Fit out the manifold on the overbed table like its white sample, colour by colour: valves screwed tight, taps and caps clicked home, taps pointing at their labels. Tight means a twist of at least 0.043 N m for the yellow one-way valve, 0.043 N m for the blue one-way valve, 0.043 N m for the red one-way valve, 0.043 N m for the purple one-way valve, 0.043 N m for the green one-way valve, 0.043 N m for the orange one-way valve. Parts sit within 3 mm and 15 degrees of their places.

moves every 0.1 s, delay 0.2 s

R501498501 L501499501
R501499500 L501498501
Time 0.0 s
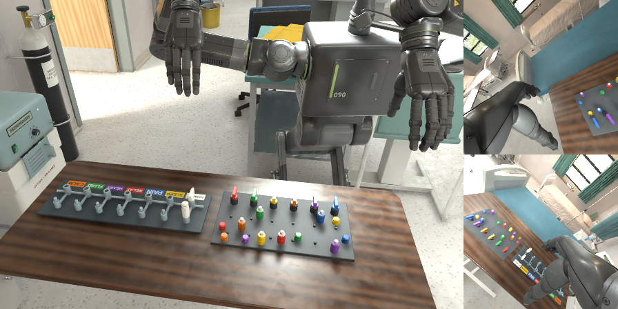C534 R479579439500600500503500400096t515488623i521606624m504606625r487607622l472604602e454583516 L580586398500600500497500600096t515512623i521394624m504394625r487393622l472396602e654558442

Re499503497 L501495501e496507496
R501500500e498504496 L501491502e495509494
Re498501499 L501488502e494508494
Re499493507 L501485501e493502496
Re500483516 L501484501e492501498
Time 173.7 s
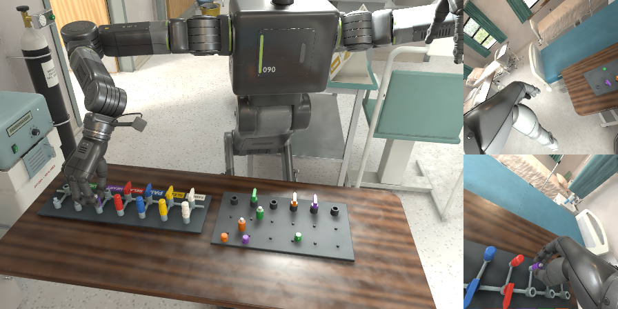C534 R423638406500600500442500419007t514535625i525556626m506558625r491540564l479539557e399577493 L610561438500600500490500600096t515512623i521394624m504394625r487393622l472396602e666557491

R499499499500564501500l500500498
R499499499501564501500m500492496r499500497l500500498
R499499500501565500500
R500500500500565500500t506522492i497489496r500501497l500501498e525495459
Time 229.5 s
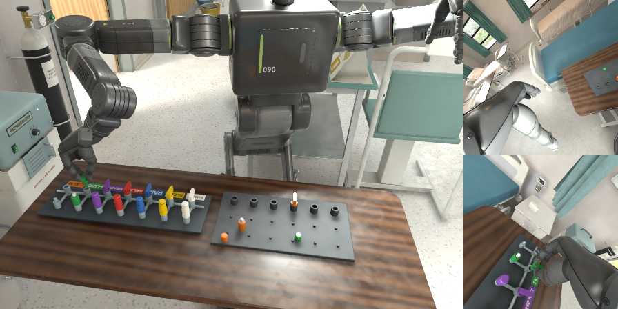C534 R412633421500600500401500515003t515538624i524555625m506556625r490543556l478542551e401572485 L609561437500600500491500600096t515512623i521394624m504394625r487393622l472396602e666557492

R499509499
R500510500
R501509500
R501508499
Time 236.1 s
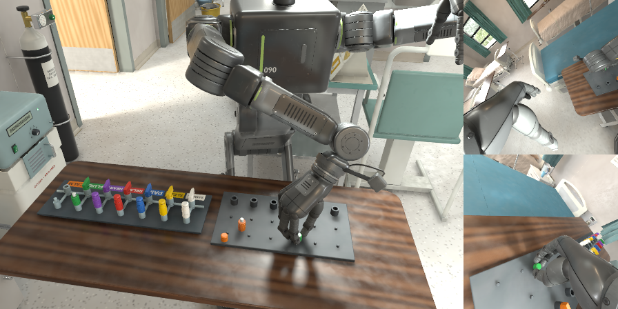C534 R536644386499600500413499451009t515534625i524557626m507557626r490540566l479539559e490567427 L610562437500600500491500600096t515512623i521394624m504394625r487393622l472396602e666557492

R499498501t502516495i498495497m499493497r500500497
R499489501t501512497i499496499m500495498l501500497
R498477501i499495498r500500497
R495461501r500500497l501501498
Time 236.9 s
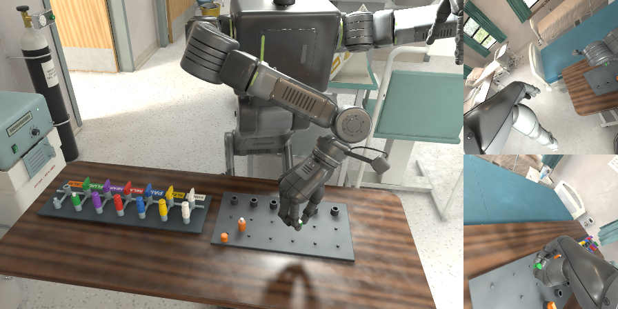C534 R533630386500600500413500450006t515535624i524556625m507557626r491540560l479540555e483557428 L610562437500600500491500600096t515512623i521394624m504394625r487393622l472396602e666557492

R435495512500490500500t501514495i498493498m499493497l500501498
R435498512500490500500t501515494m499493496r499501498
R436499512500490500500i498492497r499501499l500501499e436491524
R436499512500490500500t501514495l500501499e436495529
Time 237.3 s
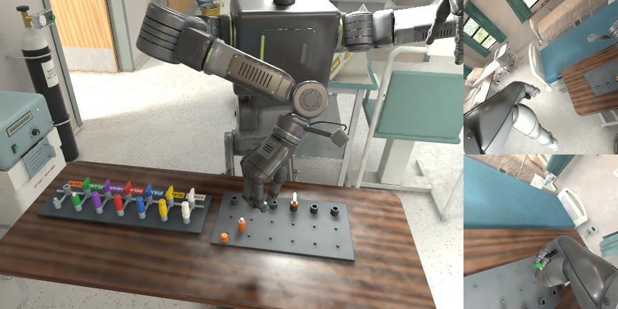C534 R510625390500600499420500440006t515536624i524557626m506556625r491541557l479541552e457552433 L610562437500600500491500600096t515512623i521394624m504394625r487393622l472396602e666557492

R436499512500490500500r500502499
R435499512501489500500
R434499512501489500500
R435499512500490501500e440523550
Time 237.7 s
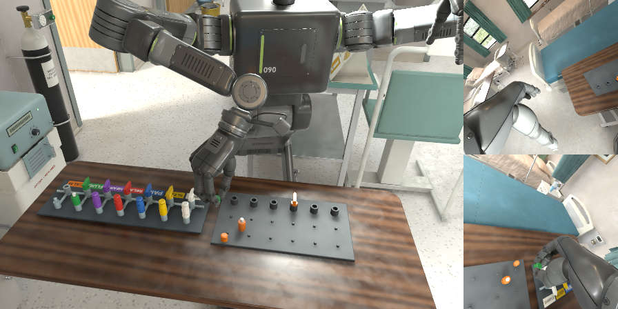C534 R489625394500600499428500431005t515536624i524556625m506556625r490542556l478542551e439551442 L610562437500600500491500600096t515512623i521394624m504394625r487393622l472396602e666557492

R435499512500490501500
R436500512500490500500e449535561
R436499511500490500500e456536565
R435499512500490501500
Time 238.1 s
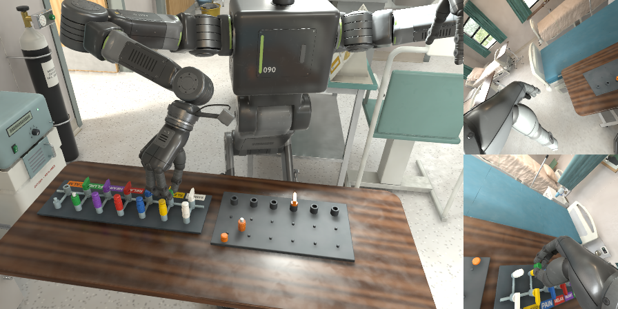C534 R461625399500600500440500420005t515536624i524556625m506556625r490543556l478542551e410561467 L610562437500600500491500600096t515512623i521394624m504394625r487393622l472396602e666557492

R436499512500490501500
R436499511500490500500
R437500511500490500500
R440502511500490501500t500514495m500493497
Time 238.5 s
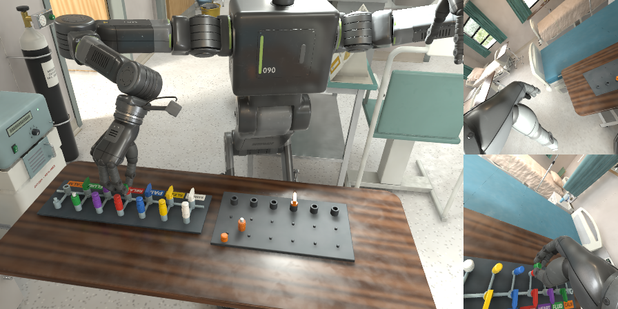C534 R436625404500600500452500413005t515536624i524556625m506556625r490543556l478542551e399575492 L609561437500600500491500600096t515512623i521394624m504394625r487393622l472396602e666557492

R447505510500491501500
R461510507500494501500
R478512503500497500500
R493509501
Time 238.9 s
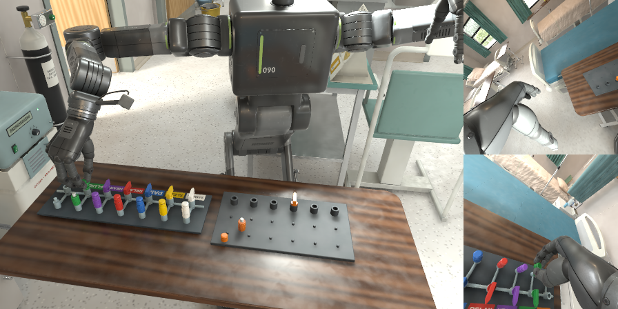C534 R413626408500600500463500407006t515536624i524556625m506556625r490543556l478542551e398584507 L609561438500600500491500600096t515512623i521394624m504394625r487393622l472396602e666557492

R499504500
hold
hold
hold
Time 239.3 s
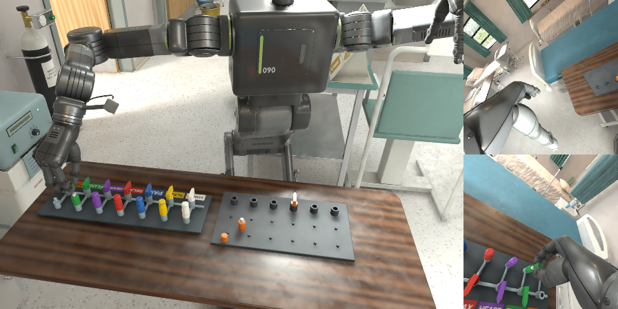C534 R410629408500600500464500407006t515536624i524556625m506556625r490543556l478542551e398585508 L609561437500600500491500600096t515512623i521394624m504394625r487393622l472396602e666557492

hold
hold
R502499498500499500500
R503499498
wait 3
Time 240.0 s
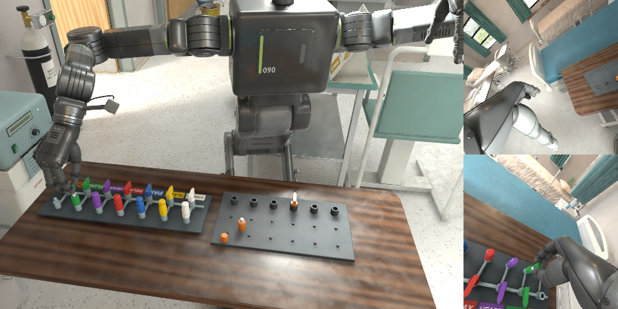C534 R410629408500600500465500406006t515536624i524556625m506556625r490543556l478542551e398584507 L609561437500600500491500600096t515512623i521394624m504394625r487393622l472396602e666557492

R500502500
R500505501
R500508501
R501508500
R501507499
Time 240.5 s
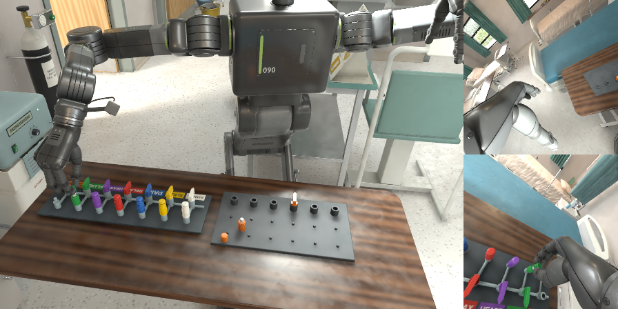C534 R410631408500600500465500406006t515536624i524556625m506556625r490543556l478542551e398584507 L609561437500600500491500600096t515512623i521394624m504394625r487393622l472396602e666557492

R501506499
hold
hold
hold
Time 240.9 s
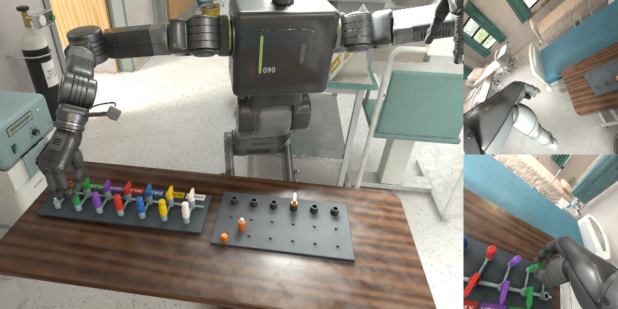C534 R410634408500600500465500406005t515536624i524556625m506556625r490543556l478542551e398584508 L609561438500600500491500600096t515512623i521394624m504394625r487393622l472396602e666557492

R500500500500501500500t500511497i499494498m500495498
Rt500504499i500498499m500498499
Rt500499500i500501500m500501500
R501499500t500499500i500502500
Rt500499500i499502500m500502500
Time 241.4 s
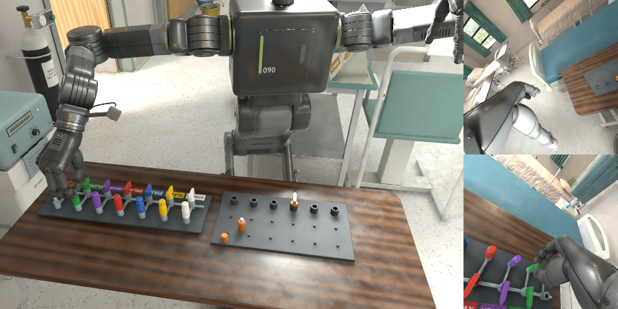C534 R410634408500600500464500407006t515535624i524556625m506556625r490543556l478542551e398584508 L609561438500600500491500600096t515512623i521394624m504394625r487393622l472396602e666557492

R501498499t500498500i500502500m500503500
R500493498t500494500i500507500m500507500r500499501l500499501
R499487496t500489500i500513500m500512500r500499502l501498503
R497485490t500492500i500510500r500498506l501498505
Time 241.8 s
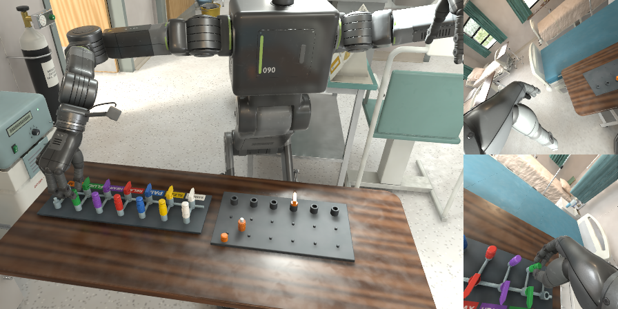C534 R410634408500600500464500407011t515533624i524559625m506559625r490543556l478542551e398584508 L609561438500600500491500600096t515512623i521394624m504394625r487393622l472396602e666557492

R495487485m500505500r500499504l500499504
R495493485
R496499489r500498503l500500502
R497507495
